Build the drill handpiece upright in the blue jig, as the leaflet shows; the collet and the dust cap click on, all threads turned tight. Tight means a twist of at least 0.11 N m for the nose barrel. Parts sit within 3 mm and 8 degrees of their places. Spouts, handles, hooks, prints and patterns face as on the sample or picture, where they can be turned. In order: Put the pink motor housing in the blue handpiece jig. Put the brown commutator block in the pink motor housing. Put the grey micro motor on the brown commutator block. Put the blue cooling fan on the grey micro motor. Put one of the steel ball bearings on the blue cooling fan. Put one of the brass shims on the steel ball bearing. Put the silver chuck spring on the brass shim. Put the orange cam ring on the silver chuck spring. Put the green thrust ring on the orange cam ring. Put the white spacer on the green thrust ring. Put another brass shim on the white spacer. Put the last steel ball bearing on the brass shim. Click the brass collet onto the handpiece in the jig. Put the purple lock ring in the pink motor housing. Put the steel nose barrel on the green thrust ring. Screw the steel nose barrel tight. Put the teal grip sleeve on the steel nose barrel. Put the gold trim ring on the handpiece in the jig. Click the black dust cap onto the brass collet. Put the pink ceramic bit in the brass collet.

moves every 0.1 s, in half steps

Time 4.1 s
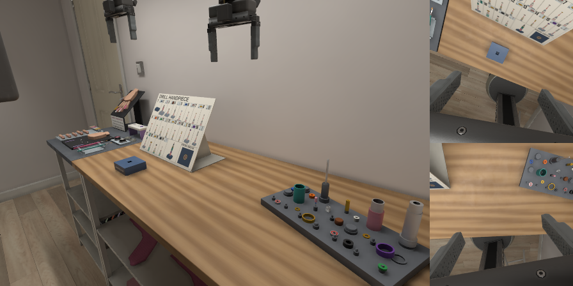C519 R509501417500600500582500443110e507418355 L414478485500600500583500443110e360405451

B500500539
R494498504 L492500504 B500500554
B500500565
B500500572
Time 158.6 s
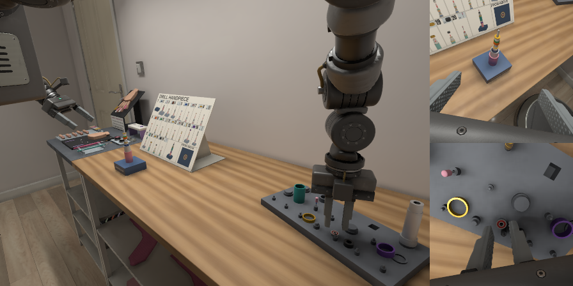C519 R558590362500600500593500462023e537473327 L372549471574568499499500400110e273468446

R500528500
R500522500
R500514500
hold
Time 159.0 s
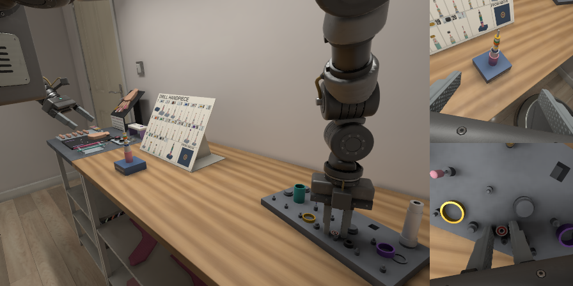C519 R558594362500600500593500463023e537475330 L372549471574568499499500400110e273468446

R500502500
hold
R500500500500500500477
hold
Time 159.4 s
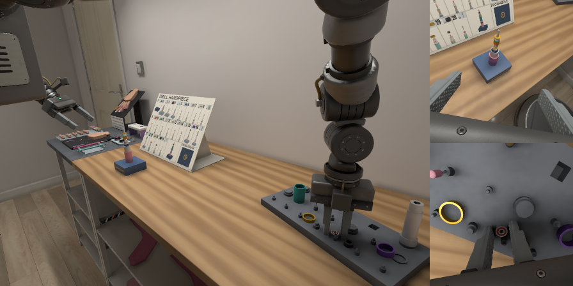C519 R559595362500600500593500462018e537475331 L372549471574568499499500400110e273468446

hold
hold
hold
hold
R498486500
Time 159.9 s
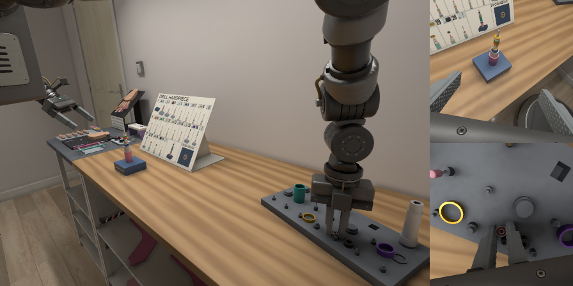C519 R558595362500600500593500462014e537475331 L372549471574568499499500400110e273468446

R494470504
R477450517500498500500
R457438532500496500500
R432442549500494500500
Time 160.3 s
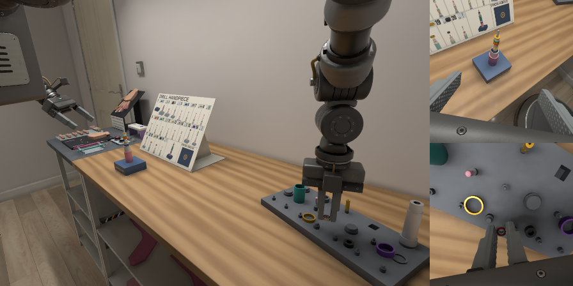C519 R553585366500600500593500464014e537473325 L372549470574568499499500400110e273468446

R414456563500492500500
R405470570500490500500
R403478572500490500500
R403480570500490502500
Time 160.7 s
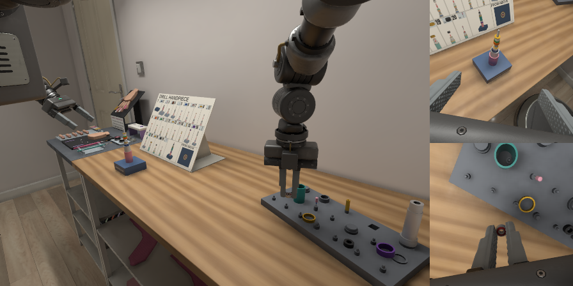C519 R535579380501600501595500470014e537472329 L372549471574568499499500400110e273468446

R403480570500492502500
R403478570500492502500
R403480570498492500500
R403480570498490500500
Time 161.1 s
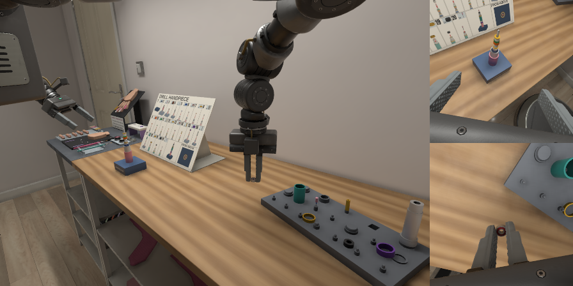C519 R516575394500600500597500475014e537473344 L372549471574568499499500400110e273468446

R401480572500490500500
R403480570500490502500
R403478570500492502500e470490611
R403478570500492500500e462488615
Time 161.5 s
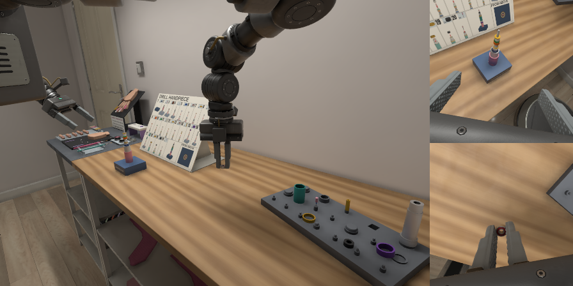C519 R497570408500600500598500482014e533474364 L372549471574568499499500400110e273468446

R403478570500490500500e454486614
R401480570500490500500
R403480570500490500500
R403478570500492500500
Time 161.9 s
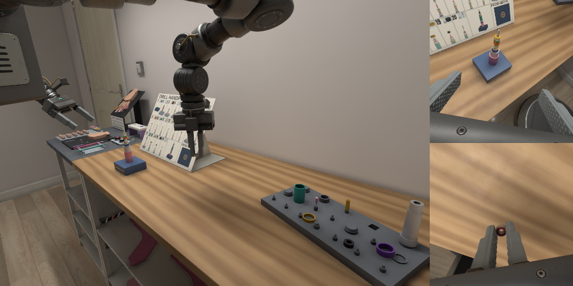C519 R478566422500600500599500488014e523472387 L372550471574568499499500400110e273468446

R403478570500492502500
R403478570500492502500e422486591
R403480570500490500500
R403478570502490500500
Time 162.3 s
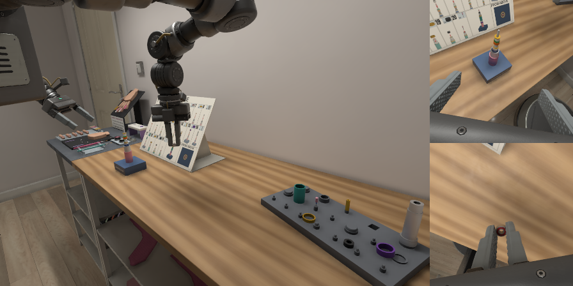C519 R459562436500600499600500494014e508470405 L372549471574568499499500400110e273468446

R403478570502490500500
R403478568500492500500e405484568
R405480568500492500500e402478562
R403478570502490500500e398474556
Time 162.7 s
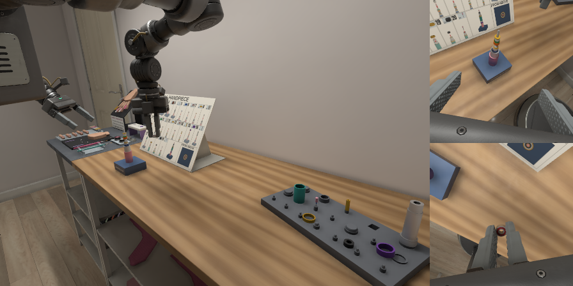C519 R440558450500600500600500500014e489467419 L372549471574568499499500400110e273468446

R405480570502490500500
R403480570500492500500e388474544
R405482568500492500500e381472535
R405478570502490500500e379474527
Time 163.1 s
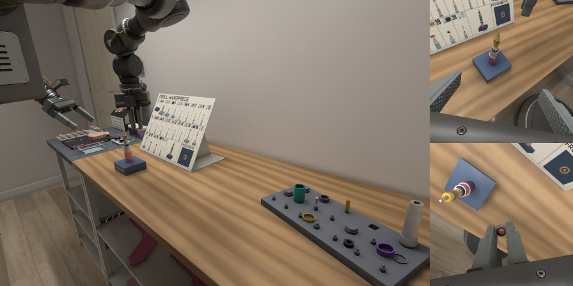C519 R421554464500600499600500506014e467462428 L372550471574568499499500400110e273468446

R409478567502490500500
R426482553
R444486540500496500500
R467492525
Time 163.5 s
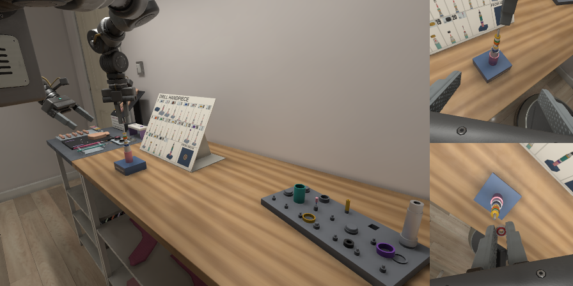C519 R407551474500600499599500511014e446461431 L372549471574568499499500400110e273468446

R481496515
R492498506502498500500
R496500502
hold
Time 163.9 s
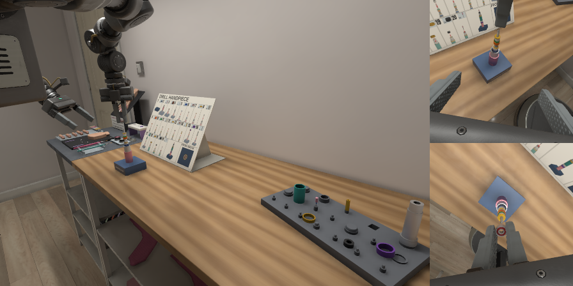C519 R405551476500600500599500512014e442461431 L372549471574568499499500400110e273468446

hold
hold
R502508500
R502518498
R502526498
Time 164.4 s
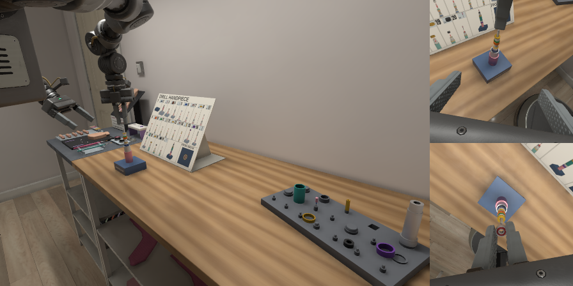C519 R405553476500600500599500512014e442462431 L372549471574568499499500400110e273468446

R500526500
R500522500
R500516500
hold
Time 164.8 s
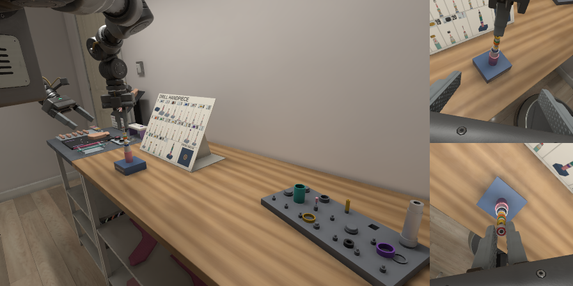C519 R405557476500600500599500512014e441465431 L372549471574568499499500400110e273468446

hold
hold
R500512500
R500520500
R500528498
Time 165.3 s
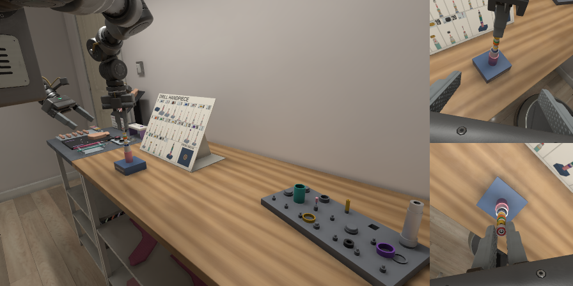C519 R405558476500600500599500512014e441466431 L372549470574568499499500400110e273468446

R502528500
R502526500
R500522500
R500516500
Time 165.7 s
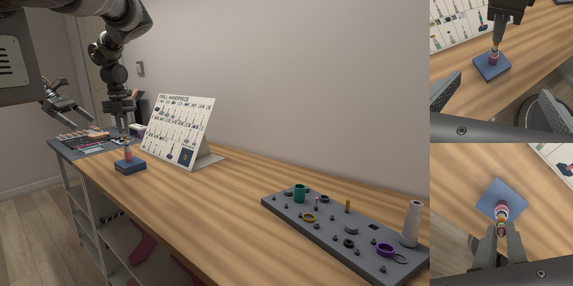C519 R405561476500600500599500512014e440469431 L372549470574568499499500400110e273468446

hold
hold
hold
R502506500
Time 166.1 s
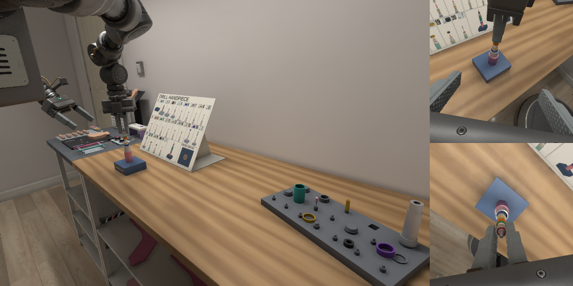C519 R405561476500600501599500512014e440469431 L372549470574568499499500400110e273468446

R502500498
hold
R500500500498500500510
R500500500498500500508
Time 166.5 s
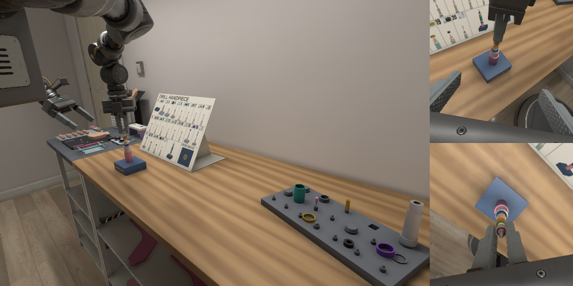C519 R405561476500600500599500512014e440469431 L372550471574568499499500400110e273468446

hold
hold
R500498500
R500486500
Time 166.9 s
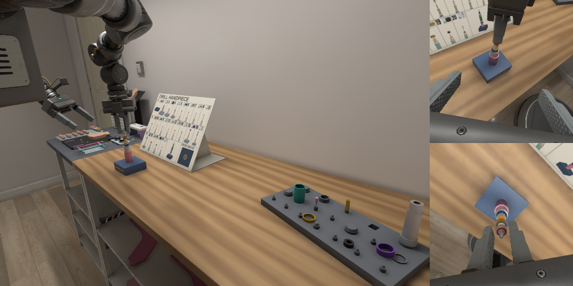C519 R405561476500600499599500512022e440469431 L372549471574568499499500400110e273468446

R500472500
R504452496
R514442491e528454499
R541446480e564446496
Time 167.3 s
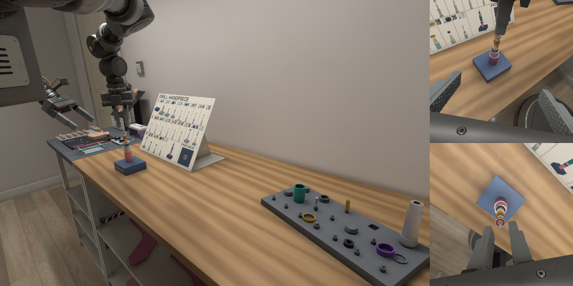C519 R406553475500600500599500512022e443463431 L372549471574568499499500400110e273468446

R567464465e594458492
R592488451
R602506446
R606520442
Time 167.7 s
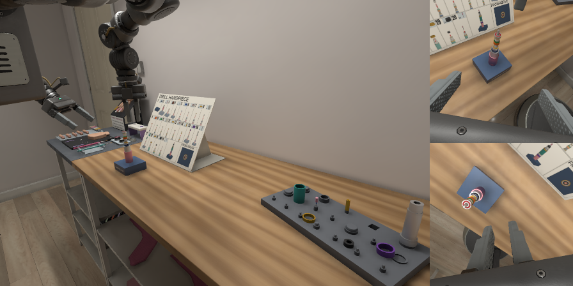C519 R422549467500600500599500512022e463458428 L372549471574568499499500400110e273468446

R604522442500500500494
R604522442e608504460
R604522442
R604522442
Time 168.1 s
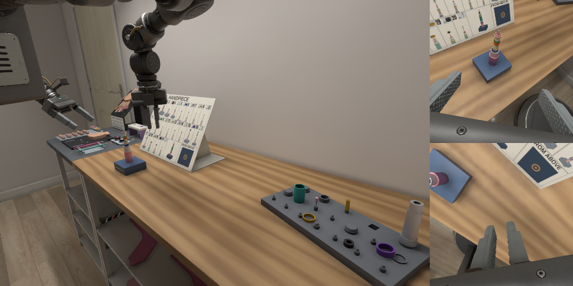C519 R443554455500600500599500512016e485459420 L372549471574568499499500400110e273468446

R604524444
R606524444
R606524442e589506433
R604522442e581504431
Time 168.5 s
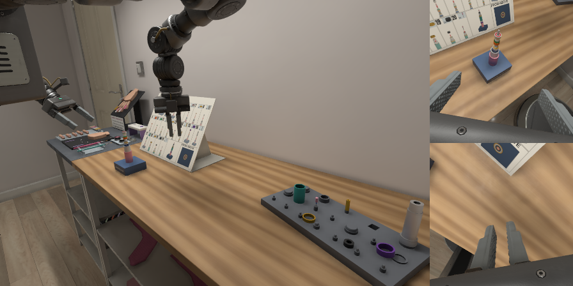C519 R463558444500600500599500512016e504462408 L372549471574568499499500400110e273468446

R604522442e579506425
R604522444e575510421
R604522442e567510419
R602522444e561508418
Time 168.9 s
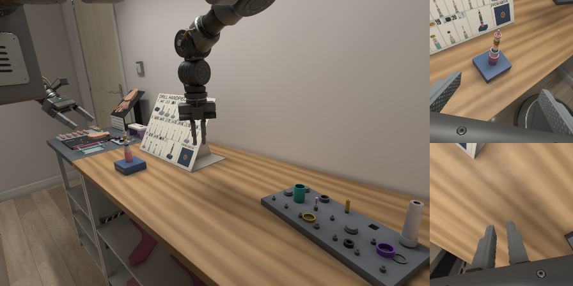C519 R484563432500600500599500512016e518463393 L372549471574568499499500400110e273468446

R604522444e555512416
R604522444e551506416
R604524444e547514414
R604522444e541522412 Le502500500
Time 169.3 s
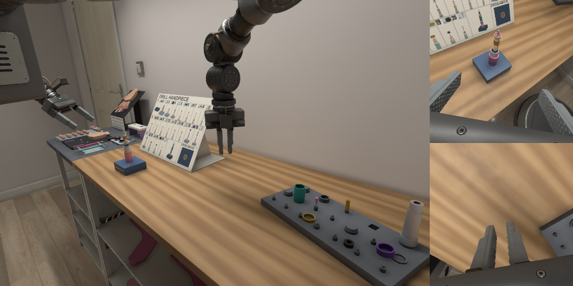C519 R504567421500600500599500512016e529465376 L372549471574568499499500400110e273468446

R604524442
R604522442
R604522442
R604522442
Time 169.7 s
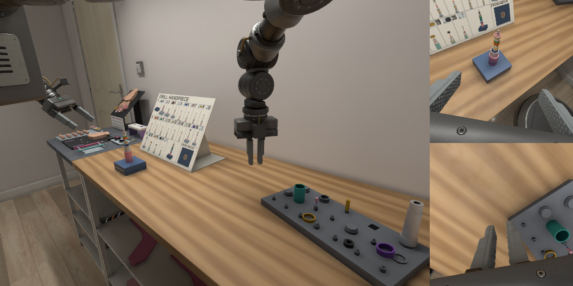C519 R525572410500600500599500512016e534469360 L372549471574568499499500400110e273468446

R604522444
R606522444
R604522444
R604522444500498498500
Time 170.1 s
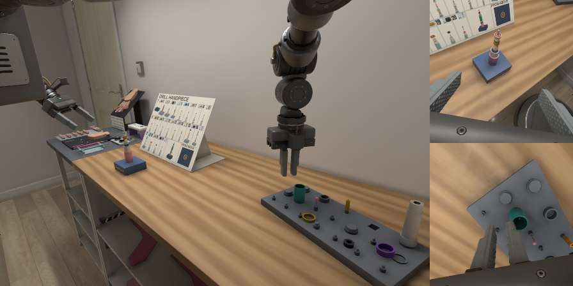C519 R543576400500600500599500512016e536471349 L372549471574568499499500400110e273468446

R602522444
R602522444
R598520446
R582516455
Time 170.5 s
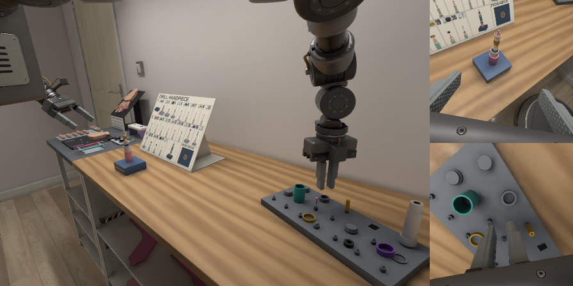C519 R563580388500600500599500513016e537474347 L372549471574568499499500400110e273468446

R561512466
R539508479
R522506489
R510502496
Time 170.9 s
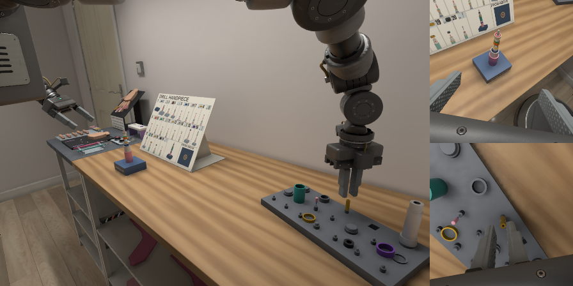C519 R575583382500600500599500513016e536476348 L372549471574568499499500400110e273468446

R504500498
hold
hold
R498508500
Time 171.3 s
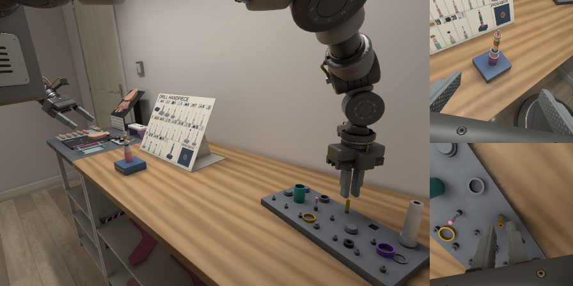C519 R575583382500600500599500513016e536477349 L372549471574568499499500400110e273468446

R498518500
R498530500
R500532502502500502500
R500526502
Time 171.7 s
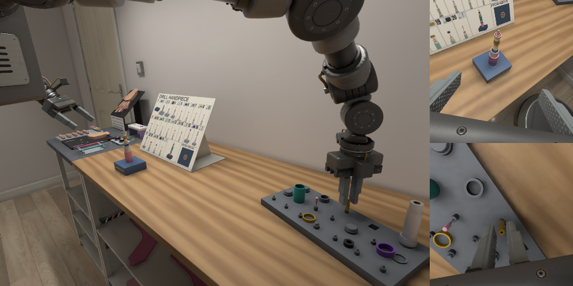C519 R575588382500600500599500513016e535480351 L372549471574568499499500400110e273468446

R500516500
hold
hold
hold
R500500500500500500484
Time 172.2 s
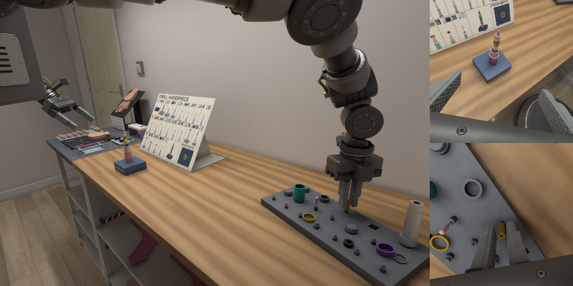C519 R575590382500600501599500513016e535481352 L372549471574568499499500400110e273468446

hold
hold
hold
hold
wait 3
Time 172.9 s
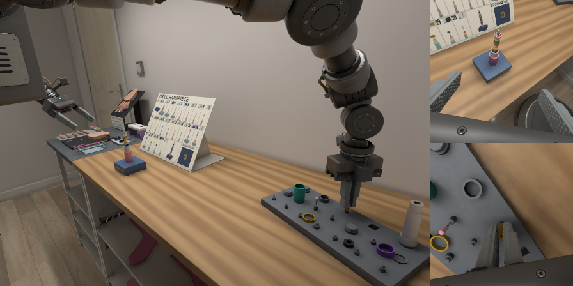C519 R575590382499600501599500513008e535481352 L372549471574568499499500400110e273468446

R500486500
R496472502
R482450509
R463436519
